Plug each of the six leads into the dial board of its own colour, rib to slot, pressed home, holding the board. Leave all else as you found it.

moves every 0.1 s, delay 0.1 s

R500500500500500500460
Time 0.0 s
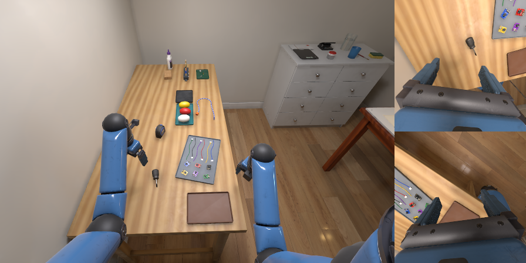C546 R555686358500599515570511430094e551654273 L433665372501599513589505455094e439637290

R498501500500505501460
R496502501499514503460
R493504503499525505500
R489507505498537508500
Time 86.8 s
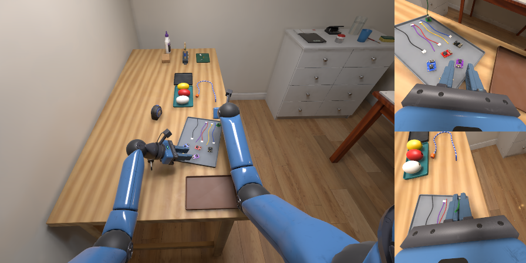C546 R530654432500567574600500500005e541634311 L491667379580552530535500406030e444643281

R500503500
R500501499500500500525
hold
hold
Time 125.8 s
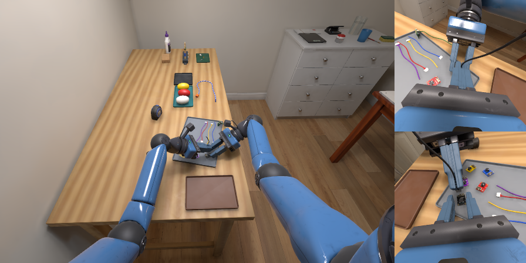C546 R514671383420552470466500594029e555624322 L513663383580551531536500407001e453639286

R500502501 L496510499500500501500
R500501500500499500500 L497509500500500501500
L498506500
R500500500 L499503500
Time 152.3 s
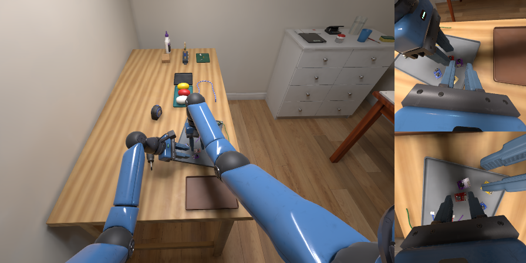C546 R500669390504598481402500479037e524613325 L489661377573563526501537407026e445642283

R506494507512470500500 L486489501532530527500
R508499508515460498500 L485489501530532528500
R508502508516455495500 L484489502529533528500
R508503509515454492500 L482490502527533529500
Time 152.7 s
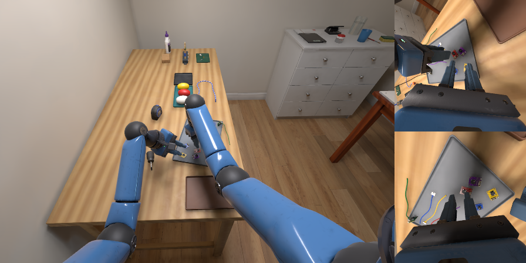C546 R503667393509599504425510435021e525622319 L483657377556577530443562446026e446640285

R507502510515455489500 L481489503525534530500
R506500510514455486500 L481488505523535530500
R505500510514456482500 L481488506520536531500
R503499511514457479500 L480487506518536533500
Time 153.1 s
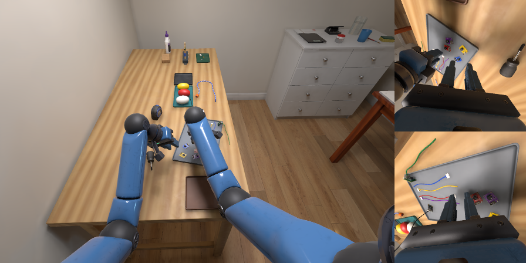C546 R506667397514593534487536407021e527634308 L474652379536586536407536508026e447639287

R502499510513458476500 L479485506516537533500
R502498509512460474500 L479483508514537534500
R500498508512462472500 L480483508511537535500
R499498507512463469500 L480482509508537536500
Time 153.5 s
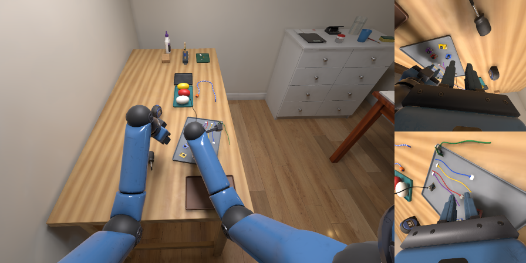C546 R507667402516578561557543430021e529642297 L465645383513589543423481561026e450636290

R499499506512466468500 L480480509505536536500
R499500505512469468500 L482480509502535536500
R498501504510476473500 L485482508500530532500
R498501502506485482500 L489487506499521524500
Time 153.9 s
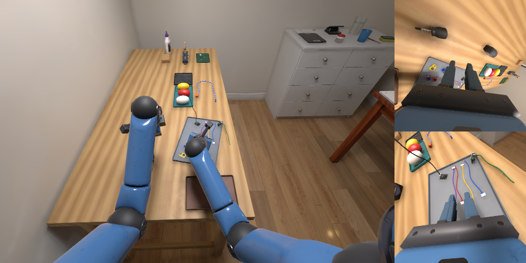C546 R506667404514558580596513475021e533648288 L456637387489587548485451586026e453633294

R499501500503492490500 L494491503499513514500
R499501500 L498496501499505506500
hold
L500500500500500500500
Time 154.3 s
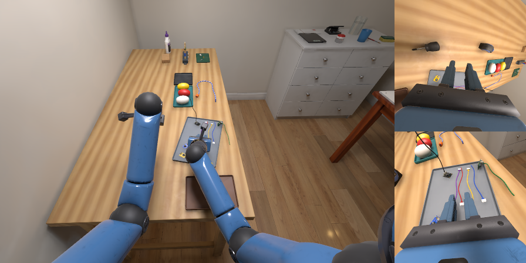C546 R505667405512553584599501485021e534649285 L454633388481585549508452587026e454631296

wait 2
R501505501500502499495
R501510502501503499500
R500510502
R500508502
